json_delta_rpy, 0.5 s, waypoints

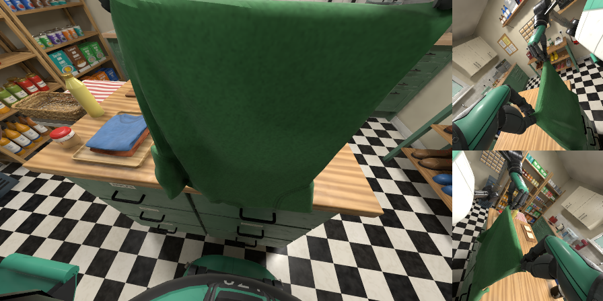R 297 -128 1303, 12 21 -97, 51 83 24, 0, tips 17 45 125, 23 53 127, 7 49 126, -13 47 122, -28 49 109. L 295 128 1307, 14 -23 -96, -51 82 -26, 0, tips 18 -36 125, 22 -51 126, 9 -51 127, -13 -47 122, -27 -49 109. Base. Head 9 43. Camera 128 12 1308, 64 11 -76, 15 -99 -2

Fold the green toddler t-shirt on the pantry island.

{"right": {"position": {"x": 2.0, "y": 0.3, "z": -16.0}, "rotation": {"roll": 0.1, "pitch": -0.3, "yaw": -0.5}, "thumb": {"thumb_x": 1.8, "thumb_y": 34.6, "thumb_z": -18.3}, "index": {"index_x": -4.1, "index_y": -24.2, "index_z": -11.4}, "middle": {"middle_x": -2.6, "middle_y": -10.6, "middle_z": -6.2}, "ring": {"ring_x": 0.0, "ring_y": 0.5, "ring_z": 0.0}}, "left": {"position": {"x": 2.0, "y": 0.3, "z": -16.0}, "rotation": {"roll": 0.0, "pitch": 0.2, "yaw": 0.4}, "thumb": {"thumb_x": 1.4, "thumb_y": -37.3, "thumb_z": -19.0}, "index": {"index_x": -4.3, "index_y": 21.4, "index_z": -10.9}, "middle": {"middle_x": -3.2, "middle_y": 12.1, "middle_z": -6.8}, "ring": {"ring_x": 0.0, "ring_y": -0.9, "ring_z": -0.8}, "little": {"little_x": -0.8, "little_y": -0.7, "little_z": -0.1}}}
